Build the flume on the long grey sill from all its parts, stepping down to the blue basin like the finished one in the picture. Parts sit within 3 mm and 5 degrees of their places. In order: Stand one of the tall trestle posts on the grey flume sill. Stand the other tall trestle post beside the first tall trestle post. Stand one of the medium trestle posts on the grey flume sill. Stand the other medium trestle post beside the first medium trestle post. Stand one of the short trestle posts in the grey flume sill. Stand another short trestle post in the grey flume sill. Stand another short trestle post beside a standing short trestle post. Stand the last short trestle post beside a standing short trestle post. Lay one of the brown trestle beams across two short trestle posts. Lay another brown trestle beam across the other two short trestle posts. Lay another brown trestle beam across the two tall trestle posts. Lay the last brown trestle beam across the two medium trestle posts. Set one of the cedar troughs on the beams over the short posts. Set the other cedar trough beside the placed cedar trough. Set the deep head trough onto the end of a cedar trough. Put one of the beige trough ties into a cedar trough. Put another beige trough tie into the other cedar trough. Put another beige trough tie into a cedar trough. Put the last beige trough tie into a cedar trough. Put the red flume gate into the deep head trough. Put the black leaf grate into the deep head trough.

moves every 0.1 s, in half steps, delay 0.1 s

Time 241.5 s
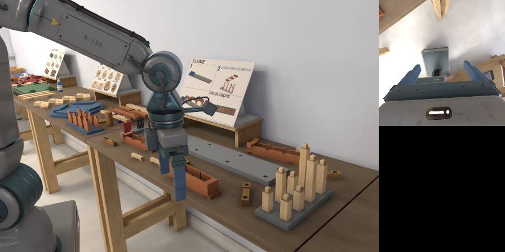C518 R485580393499600499532500405110e405486397

hold
R500494500
R500482500e500482500
R500466500e500464500
R500452500e500452500
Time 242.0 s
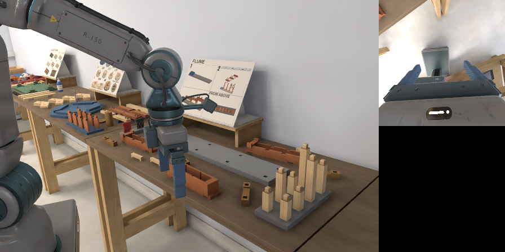C518 R485576393499600499531500405110e404483397

R500444500e497454500
R500446500e497456500
R500454500e500456500
R500458500e500456500
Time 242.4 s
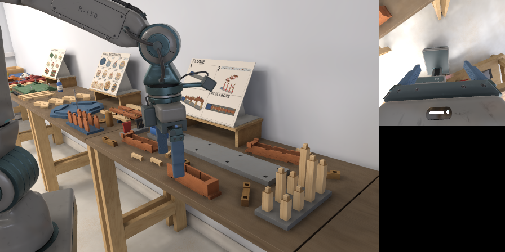C518 R485565393499600500531500405110e404474397

R500458500e500456500
R500464500e503456500
R500478500e506466500
hold
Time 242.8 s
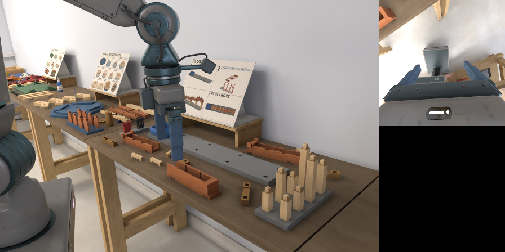C518 R485558394499600500532500405110e404465397

hold
hold
hold
hold
B500500502
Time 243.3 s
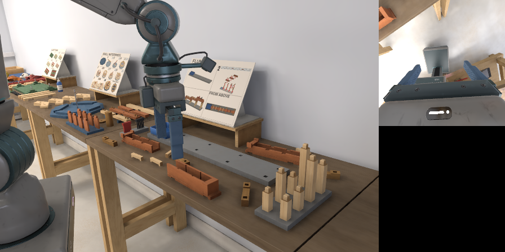C518 R485558393499600500531500405110e405465397

B501500509
B502500519
B503500529
B503500538
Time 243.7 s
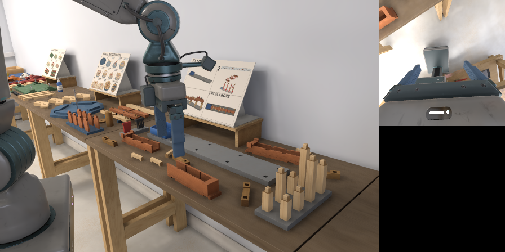C518 R486558398499600500536500407110e405465398

R499500501 B504500546
B505500555
R500500503 B506500562
B506500568
